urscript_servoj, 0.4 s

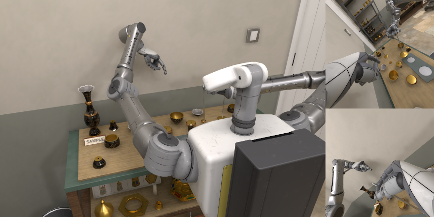R joints 77 87 -74 139 156 21 32, 544 -103 1091, 3 100 1, 100 -3 0, 0, tips 18 42 122, 20 57 123, 7 48 68, -11 47 60. L joints 91 31 -27 54 95 -106 -45, 738 109 1131, 0 0 -100, 5 100 0, 0, tips 27 -85 102, 31 -118 131, 6 -43 71, -11 -41 63. Torso joints 605. Base. Camera -466 380 1593, 85 -23 -48, -27 -96 -3
servoj([1.3456, 1.5106, -1.2922, 2.4301, 2.7177, 0.3597, 0.5569]) # right
rq_move(255) # right
set_thumb([0.018, 0.042, 0.122]) # right
set_index([0.020, 0.057, 0.123]) # right
set_middle([0.007, 0.048, 0.068]) # right
set_ring([-0.011, 0.047, 0.060]) # right
servoj([1.5811, 0.5483, -0.4689, 0.9390, 1.6567, -1.8489, -0.7819]) # left
rq_move(255) # left
set_thumb([0.027, -0.085, 0.102]) # left
set_index([0.031, -0.118, 0.131]) # left
set_middle([0.006, -0.043, 0.071]) # left
set_ring([-0.011, -0.041, 0.063]) # left
set_torso([0.605])
set_base([0.000, 0.000, 0.0000])

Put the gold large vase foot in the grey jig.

servoj([1.5260, 1.3348, -1.4290, 2.4137, 2.8096, 0.4482, 0.4906]) # right
set_thumb([0.020, 0.055, 0.117]) # right
set_index([0.021, 0.047, 0.118]) # right
set_middle([0.007, 0.049, 0.068]) # right
servoj([1.5747, 0.5495, -0.4685, 0.9481, 1.6571, -1.8465, -0.7790]) # left
set_thumb([0.028, -0.086, 0.102]) # left
set_index([0.032, -0.119, 0.131]) # left
set_middle([0.006, -0.043, 0.069]) # left
set_torso([0.607])
set_base([0.000, 0.000, 0.0003])
